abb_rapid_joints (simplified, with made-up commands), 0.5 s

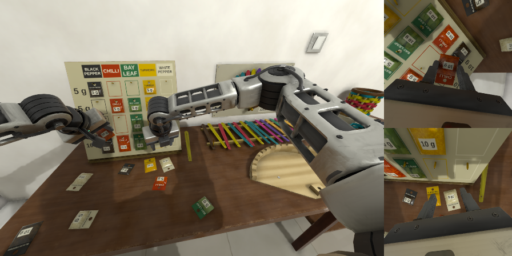R joints 104 27 -108 98 -105 70 75, 534 -90 93, 45 -2 -89, 1 -100 3, 58. L joints 97 35 -95 94 -119 59 -94, 612 103 156, 68 -18 -71, -15 92 -37, 45. Torso joints 325. Base. Camera 122 -36 420, 77 -35 -53, -41 -91 0
T_ROB_R: MoveAbsJ [104.5,26.8,-108.3,98.2,-105.5,69.6,75.2], v10, fine, tool0;
T_ROB_R: g_MoveTo 57.5;
T_ROB_L: MoveAbsJ [97.2,34.7,-95.0,93.7,-119.2,58.7,-93.5], v10, fine, tool0;
T_ROB_L: g_MoveTo 44.6;
Set_torso [324.8];
Set_base [0.0,0.0,0.0];

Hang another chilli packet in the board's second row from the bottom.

T_ROB_R: MoveAbsJ [99.8,27.8,-108.7,96.5,-102.2,67.0,69.5], v100, fine, tool0;
T_ROB_L: MoveAbsJ [99.7,28.1,-100.0,91.2,-124.8,54.5,-115.9], v100, fine, tool0;
T_ROB_L: g_MoveTo 41.3;
